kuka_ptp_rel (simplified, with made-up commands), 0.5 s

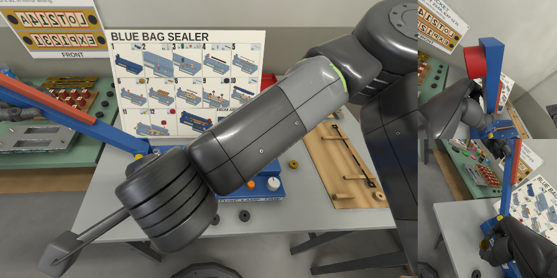R joints 118 6 -93 130 -114 81 -83, 315 94 90, 0 0 -100, 85 52 0, 9, tips 15 29 125, 15 62 125, 6 44 67, -9 40 60, -21 40 54. L joints 97 97 -83 117 164 -36 11, 432 270 243, -3 -99 -17, -100 3 0, 16, tips 15 -25 124, 15 -66 126, 6 -45 62, -10 -43 55, -22 -41 51. Torso joints 172. Base. Head -4 40. Camera 165 -3 447, 64 -6 -77, -7 -100 2

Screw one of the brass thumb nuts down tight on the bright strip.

R: PTP_REL {A1 -3.38, A2 15.78, A3 0.07, A4 -7.88, A5 4.40, A6 -13.92, A7 -32.86}
R: GRIP(0.0)
R: SET_middle({middle_x 0.1, middle_y 1.1, middle_z -3.2})
R: SET_ring({ring_x -0.8, ring_y 1.6, ring_z -2.9})
R: SET_little({little_x -0.3, little_y 0.8, little_z -1.2})
L: PTP_REL {A1 0.03, A2 0.12, A3 -0.06, A4 -0.05, A5 0.19, A6 -0.14, A7 -0.20}
L: GRIP(1.1)
